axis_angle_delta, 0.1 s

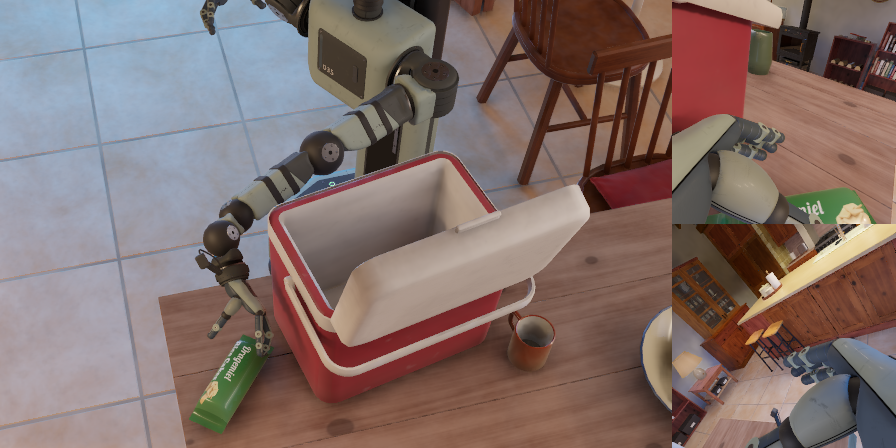R 434 -2 536, 41 91 -10, 89 -42 -16, 81, tips 13 -10 103, 18 89 104, 3 90 105, -11 90 102. L 756 321 133, 78 33 -53, 39 -92 1, 81, tips 13 10 103, 18 -89 104, 3 -89 105, -11 -90 102. Camera 1388 1081 1727, -48 -40 -78, -68 73 4

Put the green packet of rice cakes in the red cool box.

right position: -0.1 0.0 -0.6; rotation: -0.46 -0.89 0.01 0.1
left position: -0.1 -0.1 -0.6
